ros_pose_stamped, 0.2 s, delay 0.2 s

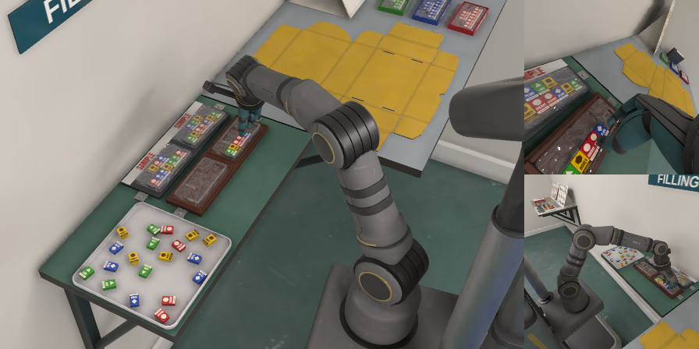R 436 -318 840, 15 19 -97, -13 -97 -21, 13, tips 12 21 105, 12 57 105, 5 37 62. Base. Camera 72 717 1829, 21 -66 -72, -95 -31 1
pose: {position: {x: 0.4355, y: -0.3182, z: 0.8402}, orientation: {x: -0.990, y: 0.072, z: -0.066, w: 0.100}}
gripper: {position: 0.0133}
thumb: {thumb_x: 0.0123, thumb_y: 0.0213, thumb_z: 0.1046}
index: {index_x: 0.0124, index_y: 0.0572, index_z: 0.1050}
middle: {middle_x: 0.0055, middle_y: 0.0371, middle_z: 0.0619}
base: {forward: 0.0000, left: 0.0000, turn_left: 0.000}

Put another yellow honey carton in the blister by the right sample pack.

pose: {position: {x: 0.4387, y: -0.2534, z: 0.8515}, orientation: {x: -0.994, y: -0.049, z: -0.041, w: 0.085}}
thumb: {thumb_x: 0.0125, thumb_y: 0.0213, thumb_z: 0.1045}
index: {index_x: 0.0123, index_y: 0.0570, index_z: 0.1050}
middle: {middle_x: 0.0055, middle_y: 0.0373, middle_z: 0.0617}
base: {forward: 0.0000, left: -0.0001, turn_left: 0.000}
